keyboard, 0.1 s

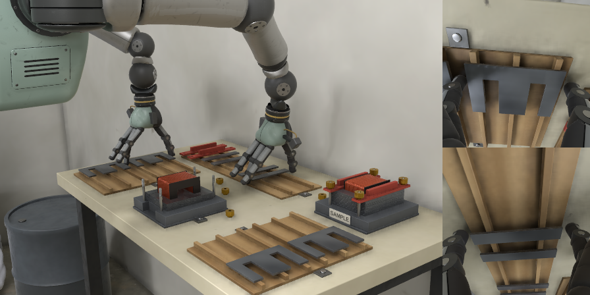R 111 451 1381, -10 98 14, -83 0 -56, 126, tips 0 -74 145, 23 101 131, 0 72 147, -23 101 131. L -223 452 1573, 1 100 -4, 82 1 57, 126, tips 0 74 145, 23 -103 129, 0 -72 147, -23 -102 129. Base. Camera 470, -1 27 96, 100 3 0

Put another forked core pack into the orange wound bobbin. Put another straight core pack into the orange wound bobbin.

R> x10 thumb 0 4 0 middle 0 -3 0 L> x9 thumb 0 -3 0 middle 0 4 0
